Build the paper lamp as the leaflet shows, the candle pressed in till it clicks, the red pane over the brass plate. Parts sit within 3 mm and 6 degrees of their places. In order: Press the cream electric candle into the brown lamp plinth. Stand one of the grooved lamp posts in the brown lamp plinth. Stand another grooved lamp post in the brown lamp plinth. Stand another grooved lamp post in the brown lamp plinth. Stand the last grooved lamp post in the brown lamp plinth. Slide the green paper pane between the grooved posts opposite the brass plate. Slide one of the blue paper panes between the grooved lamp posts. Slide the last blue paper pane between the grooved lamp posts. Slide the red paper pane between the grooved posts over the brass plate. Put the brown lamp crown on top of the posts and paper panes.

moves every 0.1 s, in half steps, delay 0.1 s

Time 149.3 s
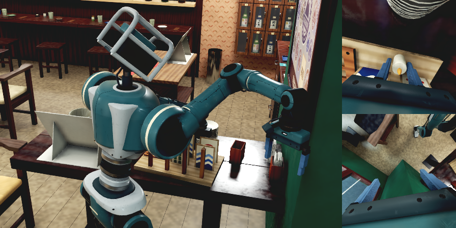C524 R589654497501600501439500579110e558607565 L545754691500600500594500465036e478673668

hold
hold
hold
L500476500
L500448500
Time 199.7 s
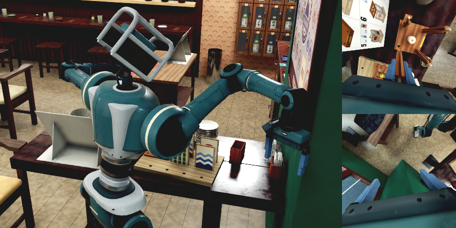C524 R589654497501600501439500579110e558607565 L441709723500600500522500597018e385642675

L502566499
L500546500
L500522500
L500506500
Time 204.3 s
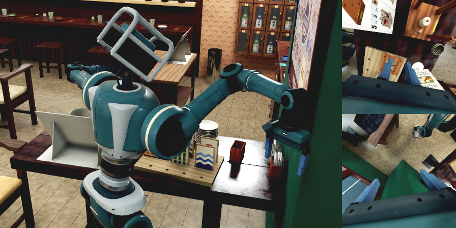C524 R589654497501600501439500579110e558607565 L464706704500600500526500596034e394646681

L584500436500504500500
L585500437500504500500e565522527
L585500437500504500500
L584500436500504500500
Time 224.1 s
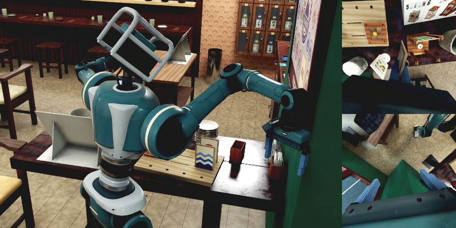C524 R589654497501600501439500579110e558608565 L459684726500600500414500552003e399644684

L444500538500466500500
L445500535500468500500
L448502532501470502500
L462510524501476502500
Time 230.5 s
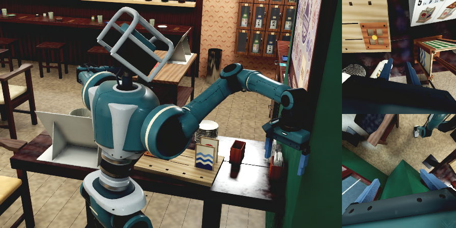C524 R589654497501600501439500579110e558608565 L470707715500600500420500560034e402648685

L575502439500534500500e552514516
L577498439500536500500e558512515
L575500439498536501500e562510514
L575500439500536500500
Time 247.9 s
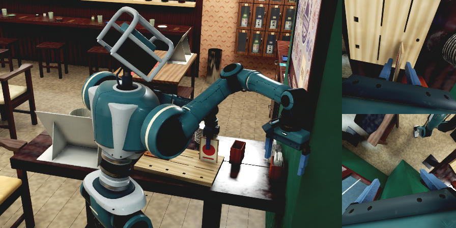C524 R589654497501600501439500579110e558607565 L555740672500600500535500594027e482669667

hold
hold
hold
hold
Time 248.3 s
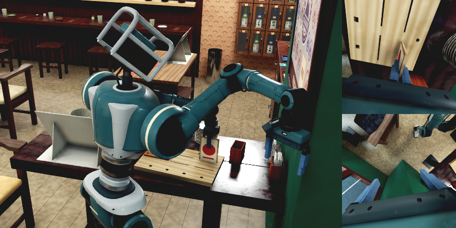C524 R589654497501600501439500579110e558607565 L555739672500600500535500594004e482669667

hold
L500476500
L500448500
L500422500
L498406501
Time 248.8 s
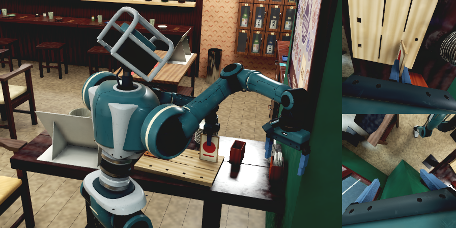C524 R589654497501600501438500579110e558607565 L555734672500600500535499594003e481667669

L500396500
L499394498e500448515
L499394498e503444512
L496396502
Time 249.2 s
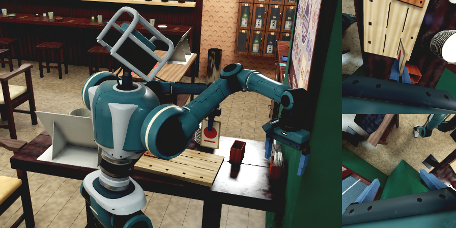C524 R589654497501600501439500579110e558607565 L555712672500600500535500594003e480657673

L485400506
L469408515
L442434528498498501500
L419460539
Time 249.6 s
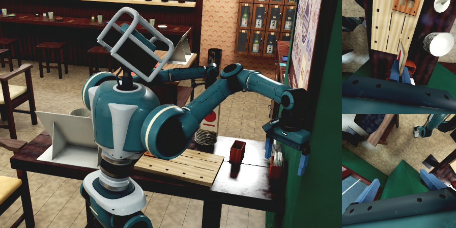C524 R589654497501600501439500579110e558608565 L552690673500600500535499594003e478647676

L408482544500498500500
L406496545e409504541
L407502547499498503500e408504533
L406504549499496503500e407500527
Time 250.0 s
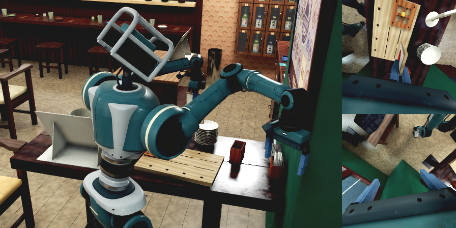C524 R589654497501600501438500579110e558607565 L532684682501600501533499594003e459646686

L406504551
L409502552498498501500
L409500552498496501500
L410500554
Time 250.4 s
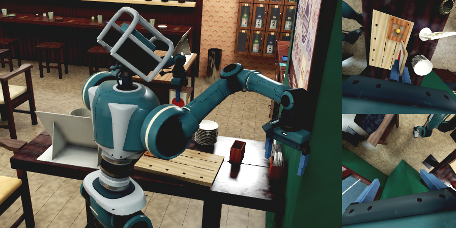C524 R589654497501600501439500579110e558607565 L512684694500600500531500595003e439647690

L410502556500498500500
L413500557500498500500
L412500560501498502500
L413500561501496502500
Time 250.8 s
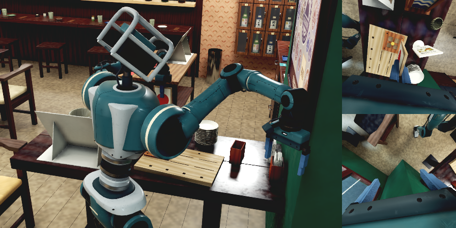C524 R589654497501600501439500579110e558607565 L489684707501600499529500596003e416646689

L415500563
L417500562500498500500
L416500564500496500500
L417500566
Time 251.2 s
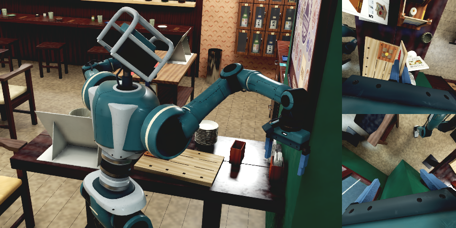C524 R589654497501600501439500579110e558607565 L472684720500600499527501596003e407646687

L419500567
L422500568501498502500
L423502570501496502500
L423502570
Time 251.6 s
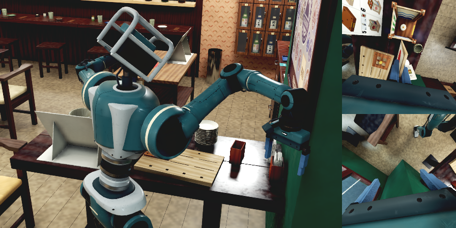C524 R589654497501600501439500579110e558607565 L452684736500600499525501597003e401645684

L425500570502498499500e503492503
L433500564502496499500
L452508546
L472516527
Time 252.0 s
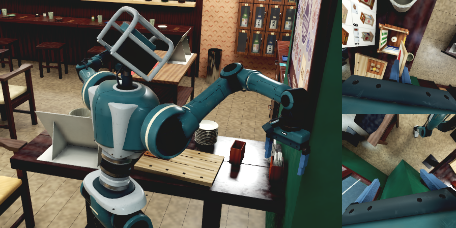C524 R589654497501600501438500579110e558607565 L437684750501600499523501597003e402643685

L488512513
hold
hold
hold
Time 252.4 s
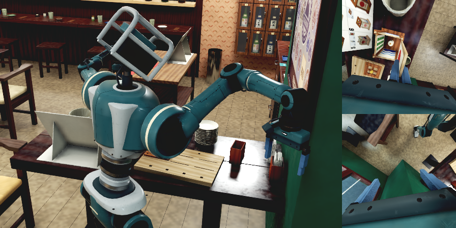C524 R589654497501600501439500579110e558607565 L434686753500600500523500597003e404644686

hold
L502504499
L502510499
L502512499
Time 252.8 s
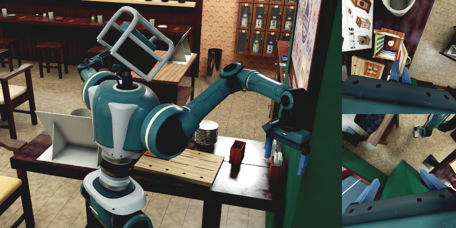C524 R589654497501600501439500579110e558607565 L434687753501600500523500597003e404644686

L500510500
L500510500
L500510500
L501510502
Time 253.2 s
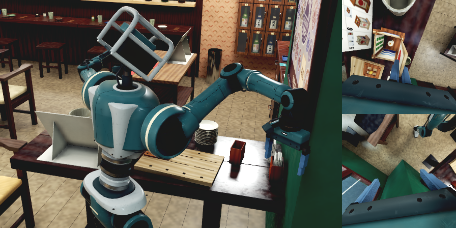C524 R589654497501600501438500579110e558607565 L434690753500600500523500597003e403645685

L500512500
L500512500
L500510500
L502510499
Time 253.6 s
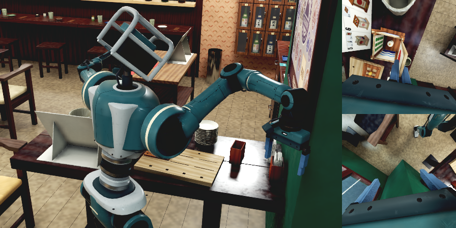C524 R589654497501600501438500579110e558607565 L434692753500600500523500597003e403645685

L500510500
hold
L500502500
hold
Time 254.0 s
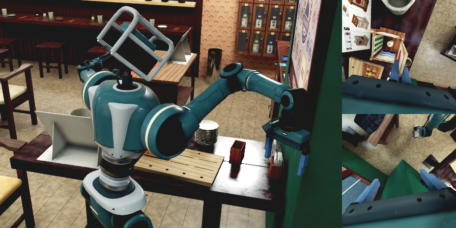C524 R589654497501600501439500579110e558607565 L434694753501600500523500597003e403646685

hold
L500520500
L500542500
L501556502
L501562502
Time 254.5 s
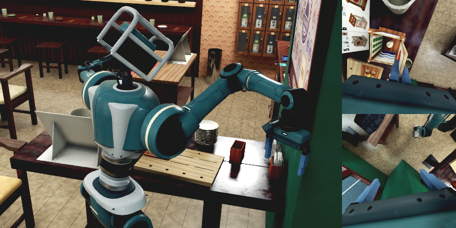C524 R589654497501600501439500579110e558607565 L434700753500600500523500597003e403647685

L500566500
L500566500
L500564500
L501564502
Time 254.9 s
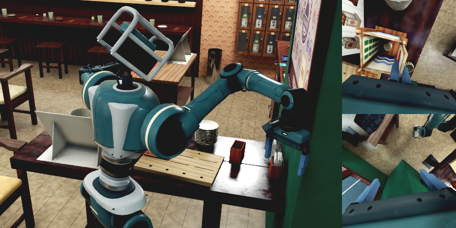C524 R589654497501600501438500579110e558607565 L434715753500600500523500597003e404650685

L501564502e515514505
L500558500
L501542502
L500530500
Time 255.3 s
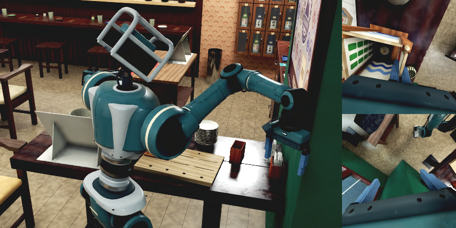C524 R589654497501600501439500579110e558608565 L434728753500600499523501597003e407654686

L500520500
L500514500
hold
hold
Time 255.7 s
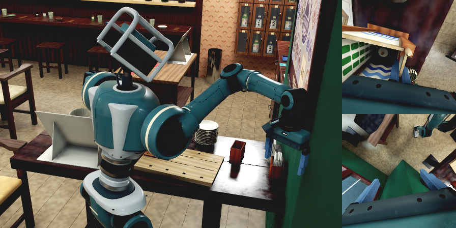C524 R589654497501600501439500579110e558608565 L434732753500600500523500597003e408656686

L501502502
hold
hold
L500502500500500500525
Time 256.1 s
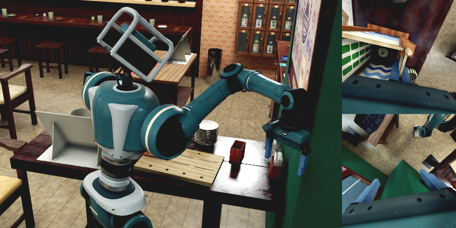C524 R589654497501600501439500579110e558608565 L434732753500600499523500597003e409656686

hold
hold
hold
hold
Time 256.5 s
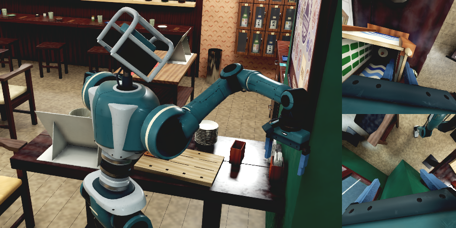C524 R589654497501600501439500579110e558608565 L434732753500600499523501597028e409656686

hold
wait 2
L500476500
L500448500
L500422500
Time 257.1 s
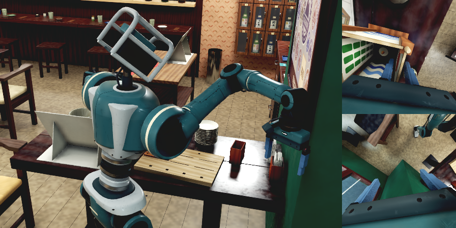C524 R589654497501600501439500579110e558608565 L434728753500600500523500597028e408655686

L505408496502500499522
L523414476
L542434455500502500500
L559464439498504501500
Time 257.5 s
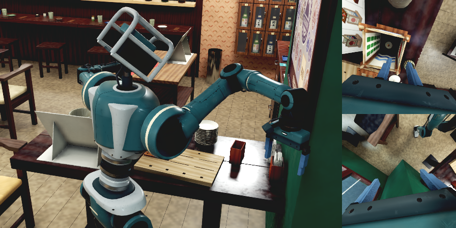C524 R589654497501600501439500579110e558608565 L437710750500600501523499597044e402649684

L570488428498504501500
L572500423500504500500
L574502422500506500500
L575502424
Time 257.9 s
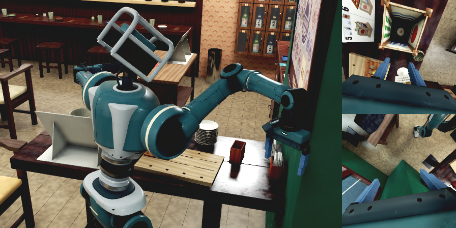C524 R589654497501600501439500579110e558608565 L452707734500600501526499597050e398647683

L577504423497504499500
L574502422497506499500e522500511
L574500422498506501500e529502512
L573500425500504500500
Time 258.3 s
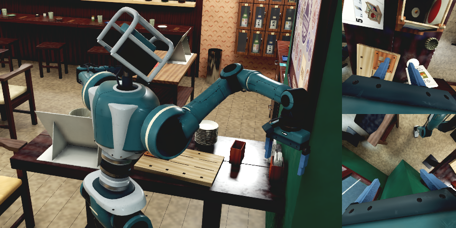C524 R589654497501600501438500579110e558608565 L469707717500600501530499595050e401648684

L573502425500504500500
L575504424499506498500
L571512426
L556540441498504501500
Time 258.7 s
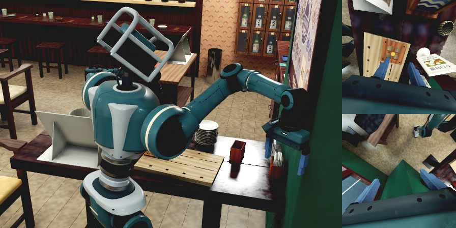C524 R589654497501600501439500579110e558608565 L486708700500600501533499594050e410651687

L540572460
L520594481
L507602495
L500602500
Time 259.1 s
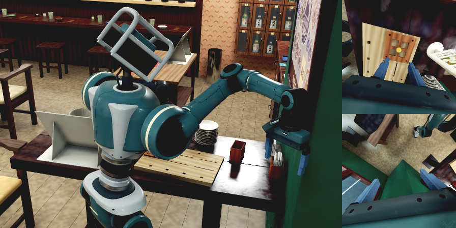C524 R589654497501600501438500579110e558608565 L493724693499600500535500594050e419658688

L500594500e511526495
L498572501
L501548502
L500526500
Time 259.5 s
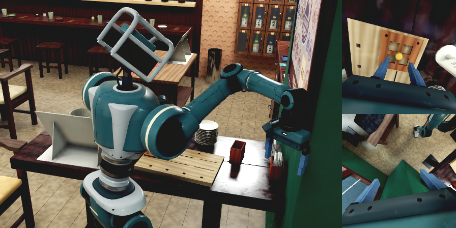C524 R589654497501600501439500579110e558608565 L493743693499600500535500594050e422664687

hold
hold
hold
L498514501
L498530501
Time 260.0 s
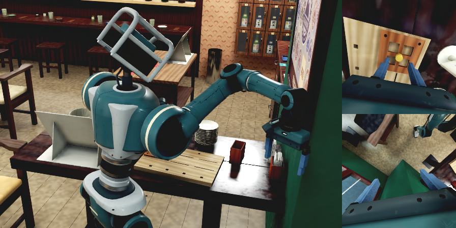C524 R589654497501600501439500579110e558608565 L493745693500600500535500594050e423666687

L500542500
L500544500
L500538500
L498526501
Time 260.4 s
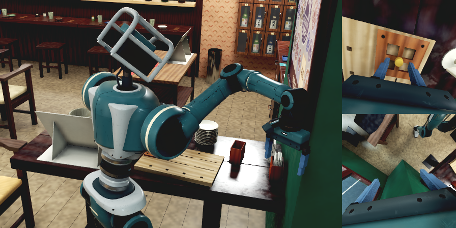C524 R589654497501600501439500579110e558608565 L492754693500600500535500594050e425670686

L500514500
hold
hold
hold
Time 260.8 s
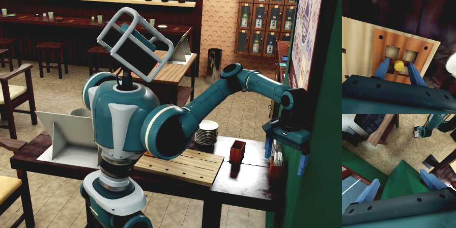C524 R589654497501600501439500579110e558608565 L493757693500600500535500594050e425670685

L500500500499500498460
L500500500499500498460
L500500500500500500460
L500500500500500500462
hold
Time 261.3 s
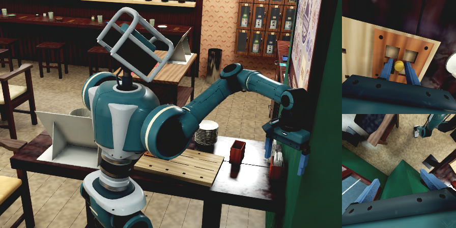C524 R589654497501600501439500579110e558608565 L492757693500600500535500594029e425670685

hold
hold
hold
L500474500
L500446500
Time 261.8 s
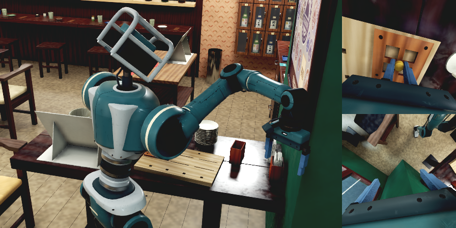C524 R589654497501600501439500579110e558608565 L492755693500600500535500594023e424670686

L500420500
L500402500
L498394501501500502500
L498392501e486458508
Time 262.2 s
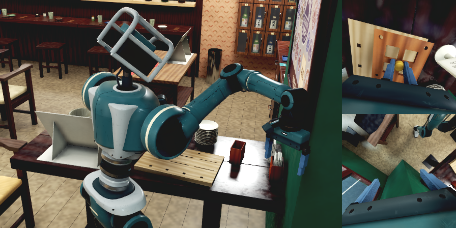C524 R589654497501600501439500579110e558608565 L493737693501600500535499594023e421664687

L500392500e492458507
L496396502
L477410518
L457428537498498501500
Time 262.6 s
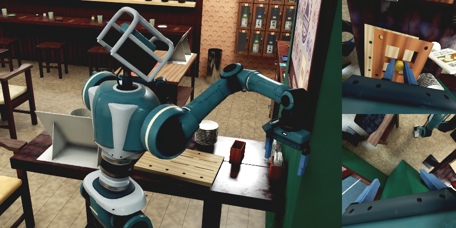C524 R589654497501600501439500579110e558607565 L492714694500600501535499594023e418655688

L438460553498496501500
L425486565500494500500
L418500568500494500500
L418502568501494502500
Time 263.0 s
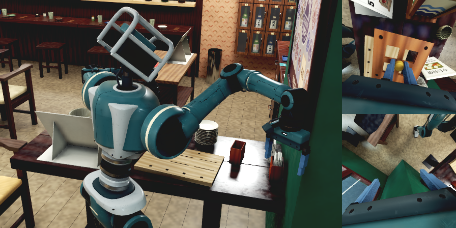C524 R589654497501600501438500579110e558607565 L475707708500600500531500595023e403649685

L418500570503494501500
L418498570502494499500
L418498570500494500500
L419500567500494500500
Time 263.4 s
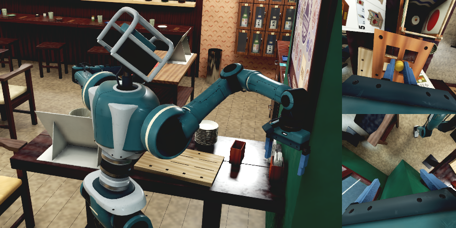C524 R589654497501600501438500579110e558607565 L458707721500600500527500596023e396647682

L421500567501494502500
L426500562501494502500
L443504547
L465506530502498499500
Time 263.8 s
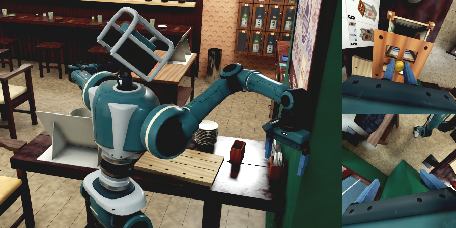C524 R589654497501600501439500579110e558607565 L441707736500600500523500597023e392645680

L484504515
hold
hold
hold
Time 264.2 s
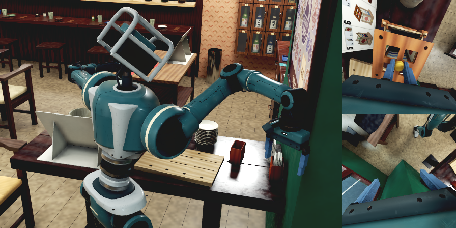C524 R589654497501600501439500579110e558607565 L439708738500600501523499597023e392645680

L482500503
L464500506500498500500
L464506506
L474510504
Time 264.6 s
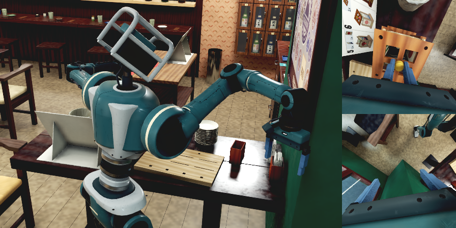C524 R589654497501600501438500579110e558607565 L433708739500600501522499598023e390644678

L486508502
hold
hold
hold
L500502500
